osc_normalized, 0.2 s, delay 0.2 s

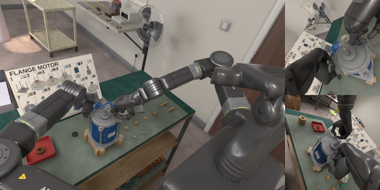R 435 -51 1045, 2 1 -100, 80 59 2, 0, tips 18 36 106, 19 56 108, 7 45 64, -10 42 57, -22 41 52. L 535 52 1043, 0 0 -100, -66 75 0, 1, tips 17 -35 106, 18 -57 109, 6 -45 63, -10 -41 57, -22 -41 51. Base. Camera -4 337 1664, 52 -59 -62, -64 -75 17

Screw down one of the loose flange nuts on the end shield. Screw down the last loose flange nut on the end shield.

[-0.008, 0.000, -0.001, 0.005, 0.014, -0.496, 1.00, 0.000, 0.000, 0.000, 0.000, 0.000, 0.000, 0.000, 0.000, 0.000, 0.000, 0.000, 0.000, 0.000, 0.000, 0.000, -0.004, -0.004, -0.002, -0.012, -0.001, -0.498, 1.00, 0.000, 0.000, 0.000, 0.000, 0.000, 0.000, 0.000, -0.001, -0.007, 0.001, -0.011, -0.005, 0.000, 0.000, 0.000, 0.000, 0.000, 0.000]
